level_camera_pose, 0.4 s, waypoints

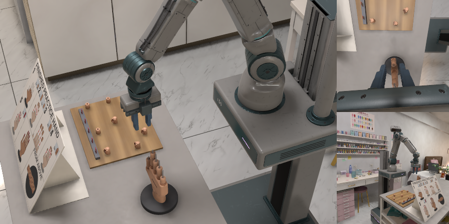R -96 1226 1165, -1 100 -1, 90 1 44, 29. Base. Camera 1470, -1 71 70, 100 1 0
R476806541499600499590501544029 B500500500

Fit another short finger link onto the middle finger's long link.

R461823576499600500590501543029
